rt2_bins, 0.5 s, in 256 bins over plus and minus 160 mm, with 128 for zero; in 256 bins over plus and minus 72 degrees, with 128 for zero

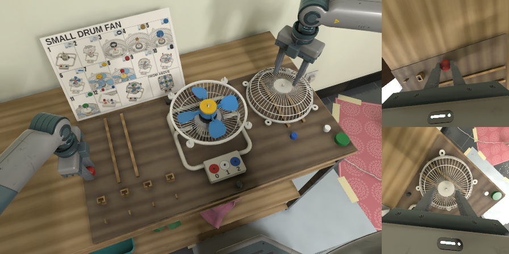R 644 -245 126, 0 0 -100, -87 -50 0, 64. L 568 463 43, 0 0 -100, 99 -17 0, 30. Base. Camera 150 250 849, 49 -15 -86, -33 -94 -2

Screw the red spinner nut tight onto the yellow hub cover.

0 128 128 128 128 128 128 127 135 42 175 128 128 128 255 128 128 128
